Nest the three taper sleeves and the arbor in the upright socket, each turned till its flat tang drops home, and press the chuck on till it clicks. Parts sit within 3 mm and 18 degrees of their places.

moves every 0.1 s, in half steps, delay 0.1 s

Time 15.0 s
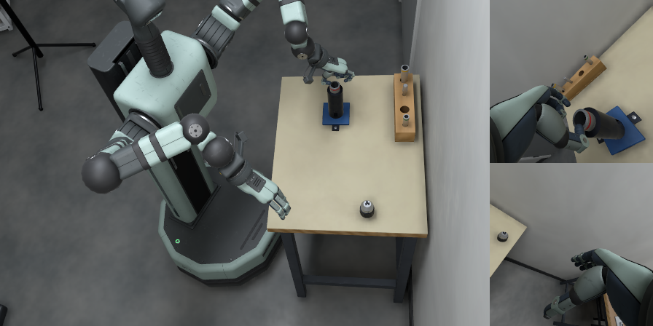C558 R463804404501600500585500447081t513490603i518589604m503590605r489590602e376755405 L517862532499600500400499495025t513487591i513435591m505463562r491466555e483773582

L601498530500488500500
L604506533502486499500
L604506533501486497500
L601504530501488497500
L601504532501488497500
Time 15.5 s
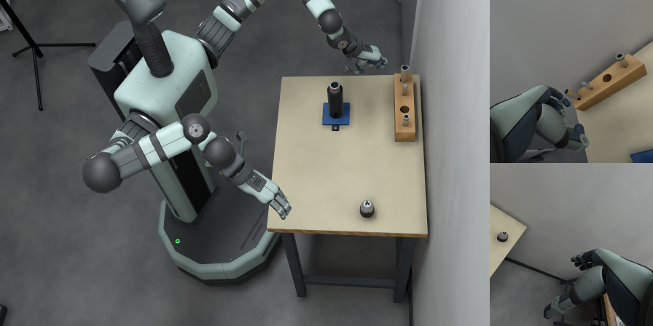C558 R463805404501600500585500447081t513490603i518589604m503590605r489590602e376755405 L545862540499600500402499482024t513486591i513435591m505463562r491466555e485777582

L601508530501488497500
L599516531501486497500
L578522523501488497500
L548526514499492498500
L520518506499496498500
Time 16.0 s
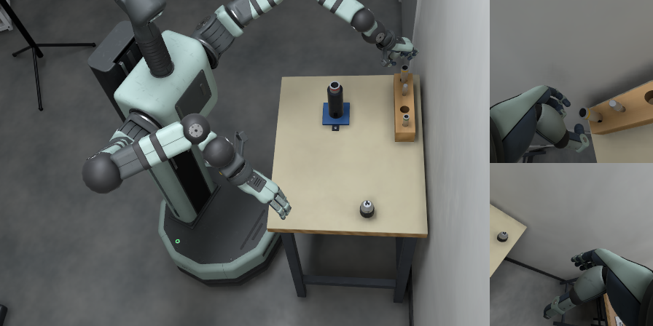C558 R463805404501600500585500447081t513490603i518589604m503590605r489590602e376755405 L569867547499600501404499472024t513486591i513435591m505463562r491466555e493782571

L503506503
hold
hold
L498498501
hold
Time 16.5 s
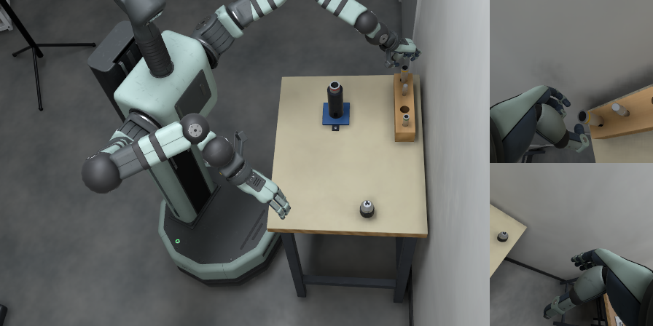C558 R463804404501600500585500447081t513490603i518589604m503590605r489590602e376755405 L570869548500600500404500471024t513486591i513435591m505463562r491466555e494784569

hold
hold
L498506501499496498500t500499500i500502500
L500518500t501500500i500501500
L500528500500494500500t501497499i501504499m500500499r500500499
L500530500500494500500t500499500i500501500m500500501r501500500
